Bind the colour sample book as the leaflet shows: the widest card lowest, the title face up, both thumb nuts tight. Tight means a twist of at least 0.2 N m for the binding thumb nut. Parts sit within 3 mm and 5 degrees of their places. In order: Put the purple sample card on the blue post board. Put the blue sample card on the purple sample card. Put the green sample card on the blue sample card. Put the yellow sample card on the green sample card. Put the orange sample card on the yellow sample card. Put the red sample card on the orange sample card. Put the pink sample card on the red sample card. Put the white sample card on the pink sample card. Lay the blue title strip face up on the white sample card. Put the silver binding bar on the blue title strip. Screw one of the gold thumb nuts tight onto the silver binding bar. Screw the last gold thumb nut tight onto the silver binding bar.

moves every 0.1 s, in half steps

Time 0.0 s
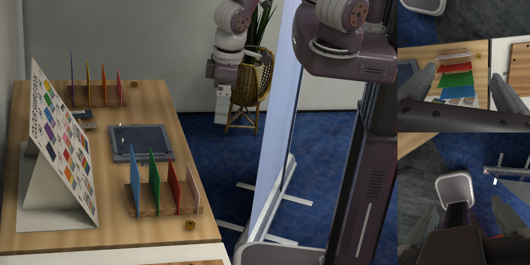C529 R545692737501600500508500600094e569569740 L529678595499600500492500400094e565567621

R503498501 L503498501
B504500503
B513500510
B526501520
B538502530
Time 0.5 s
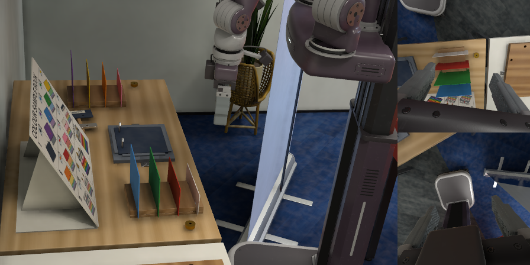C529 R539691735500600500505500600094e562569738 L529677592499600500496500400094e561567619

B548503537
B554504542
B557504545
B556504544
B553503541
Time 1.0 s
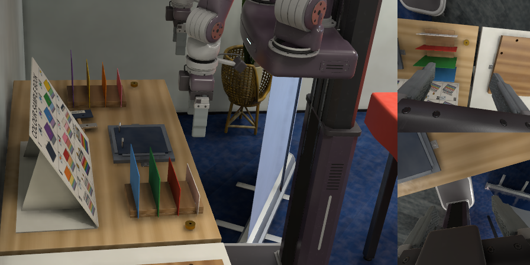C529 R499692719501600500487500599094e526569727 L513678576500600500513500401094e545567610

B547503536
B537502529
B526501520
R506498504 B512500510
hold
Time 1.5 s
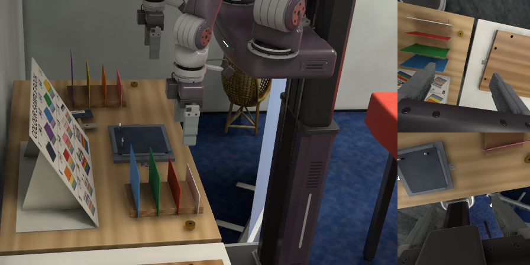C529 R483692709501600501479500598094e506569719 L508678568500600500521500402094e536566603

hold
hold
hold
hold
hold
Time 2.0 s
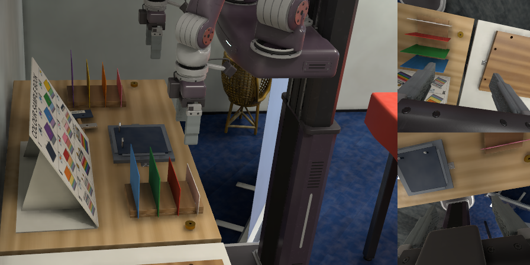C529 R483692710501600501479500598094e506569719 L509678569500600500521500402094e535567603

hold
hold
hold
hold
R501506502e500508500 L501506502e500508500
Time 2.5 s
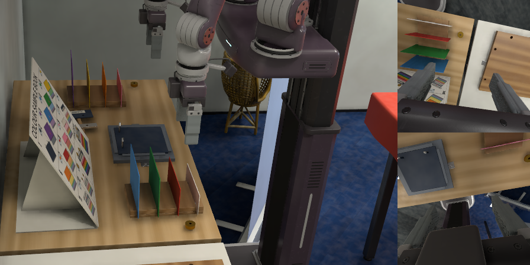C529 R483692710501600500479500598094e506569719 L509678569499600500521500402094e535567603

R501520502e500522500 L501520502e500522500
R501536502e500536500 L501534502e500536500
R501542502e497544499 L501540502e499542498
R501540502e500542500 L501540502e500542500
R501530502e503532501 L501530502e501534502
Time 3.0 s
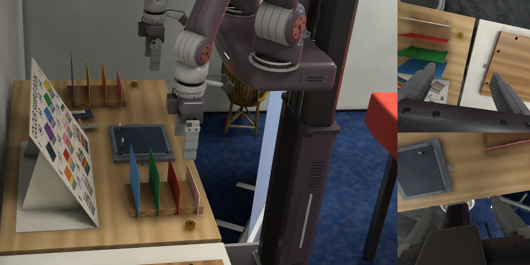C529 R483701710501600501479500598094e506578718 L509688569499600500521500402094e535576603

R503514503e503516501 L503514503e501518502
Re503504501 L503500503
hold
R501500502
hold
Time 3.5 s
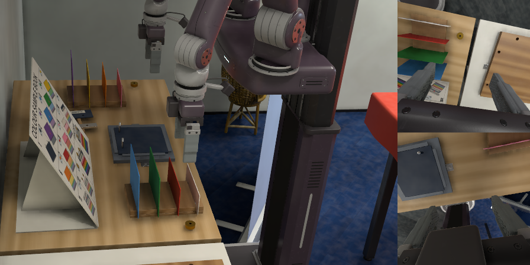C529 R483703710501600500479500598094e506580719 L509690569499600500521500402094e536578604

R499500503500500500474 L499500503500502500474
R485500511500492500500 L493506510500516500500
R463502521500480500460 L485512520500532500473
R440504533500466500482 L472522532500552500500
R423504543500454500500 L463530540500570500500
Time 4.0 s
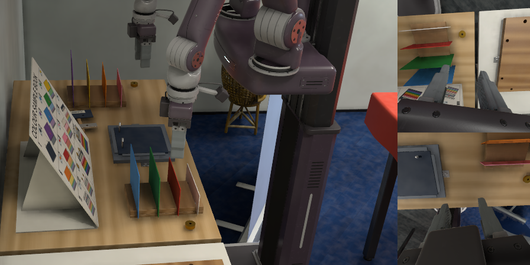C529 R473704715501600500461500592050e502582721 L504694574500600500490500401050e532580604

R412504548499442503500 L458534545500580500500
R410504548499434503500 L457534547500582500500
R408504549501428502500 L457536547501584502500
R408504549502426504500 L459534546501582502500
R410504548502424504500 L458534545501580502500
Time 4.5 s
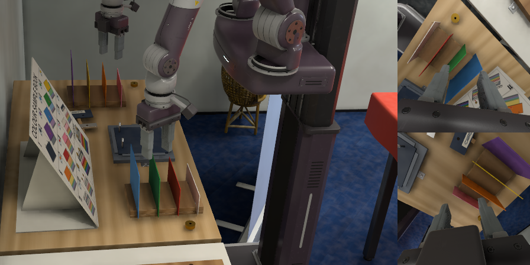C529 R448706728501600499413501549050e489590730 L492704586501600500422500437050e521586607

R408504549502422504500 L460534544501578502500
R409504547502424504500 L468526536501564502500
R413504545501426502500 L476518526501546502500
R429502538501438502500 L489510514501524502500
R449502529502454504500 L498502505501508502500
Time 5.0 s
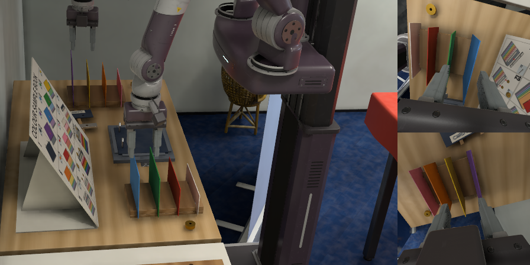C529 R426707739501600499401501486050e478602736 L485710593500600500403500477050e514592610

R474500516502472504500
R493498505
hold
hold
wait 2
R502498499
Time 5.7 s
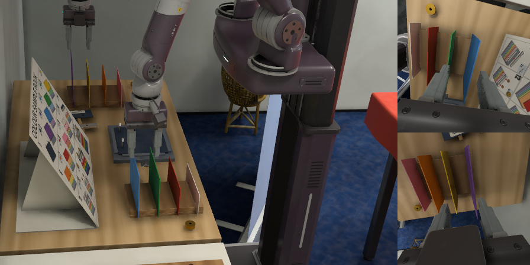C529 R423707740500600500402500478050e476604737 L485710593500600500403500477050e514591610

L503496501
hold
R503496501
hold
hold
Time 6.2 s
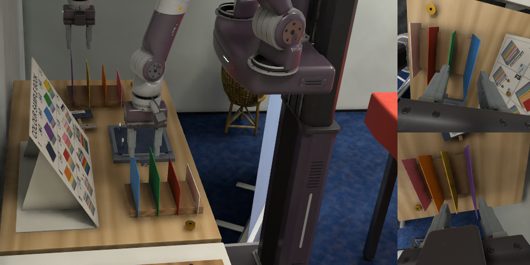C529 R424707740500600500402500478050e476604737 L485710593500600500403500477050e514591610

R496512495500500500491 L492514501500500500487
R487524490500502500480 L480530504499500498478
R482534488 L478542505
R484538488 L485544505
R490536491 L495536502
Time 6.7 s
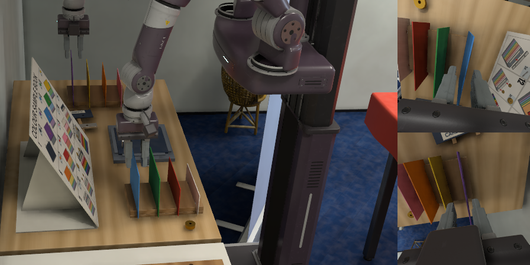C529 R419715738501600500402501479030e473611736 L480719594501600500403501477028e508599610

R497530497501500502500 L501524502501500502472
R502522499 L505510502
R502516499 L503502501
R500508500
hold
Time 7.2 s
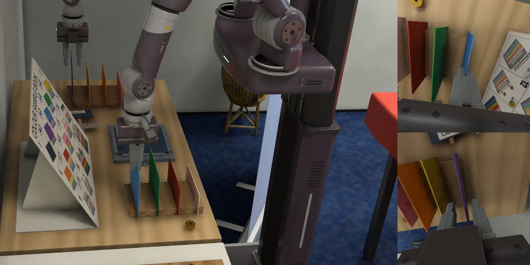C529 R419720737500600500402500479030e471616736 L481721594501600500403501477001e507601609

hold
R503498501500500500470
hold
hold
R502498499
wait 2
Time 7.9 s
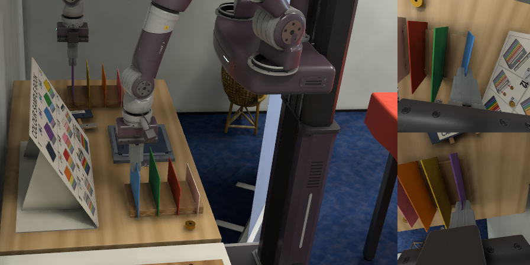C529 R419720737500600500402500479001e471616736 L480721594501600500403501477001e507602609

R502484499 L502492499
R504466498 L503478501
R508440499501500506500 L504456500499500503500
R513420501500500511500 L506440504496500506500
R520406500500500515500 L511426504496500511500
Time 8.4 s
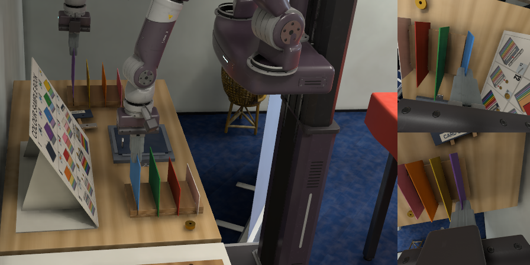C529 R420709737496600501402496479001e476605735 L481713594499600499403498477001e511594611

R520400500502500519500 L511416506494500511500
R518416501500500515500 L511416506492500512500
R513440501500500511500 L511420506492500512500
R504468500 L509434505495500509500
L504454505496500506500
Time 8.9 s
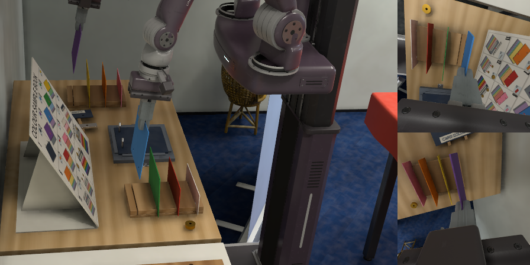C529 R424690737483599501404484479001e487589735 L484692596487599492404486477001e525578619

R500498500500500500500 L501476502
hold
hold
hold
hold
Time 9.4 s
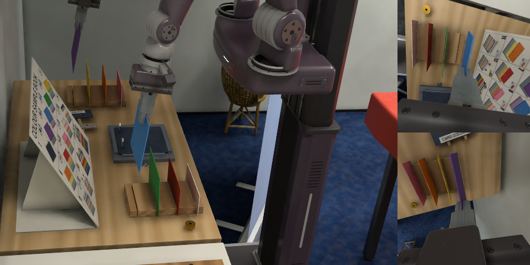C529 R424690737483599501404484479001e487588735 L484689596486599491404484478001e527576621

hold
B496500500
B485500500
L507496501501500502500 B471500500
B458501500
